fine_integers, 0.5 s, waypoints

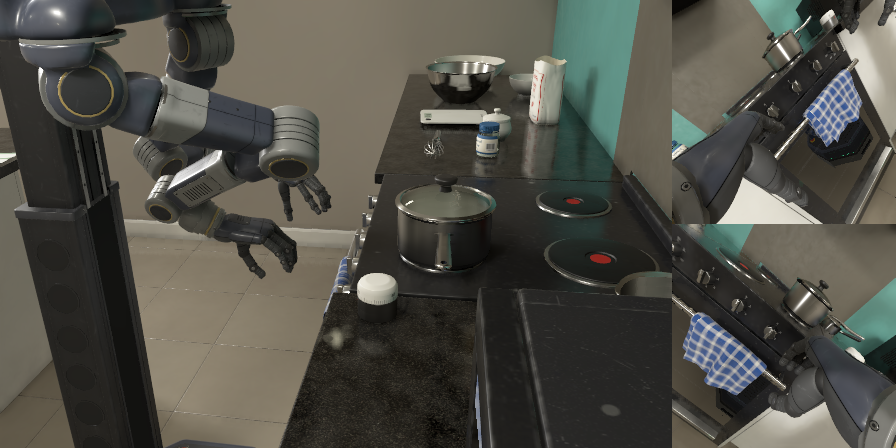R 240 69 881, 37 7 -93, 91 16 37, 45, tips 15 17 124, 21 77 125, 4 77 125, -13 77 122, -28 79 109. L 217 435 839, 37 -21 -91, -78 45 -42, 96, tips 15 12 123, 21 -102 126, 4 -106 125, -12 -107 122, -27 -102 104. Camera 550 -954 1436, -16 90 -40, 99 17 -2
24012,6897,88102,18477,21965,4296,4481,1525,1696,12400,2100,7678,12548,409,7676,12506,-1261,7720,12198,-2808,7933,10895,21684,43468,83929,-14358,24867,-5557,9600,1538,1232,12296,2100,-10166,12551,368,-10583,12490,-1248,-10652,12163,-2719,-10165,10367

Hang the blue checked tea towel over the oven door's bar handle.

24072,4965,89645,18486,21911,4261,4466,1536,1627,12404,2096,7673,12550,425,7701,12487,-1253,7655,12184,-2800,7939,10892,21654,43495,83916,-14360,24867,-5539,9600,1555,1269,12252,2070,-10503,12484,370,-10593,12487,-1242,-10737,12203,-2779,-10435,10199
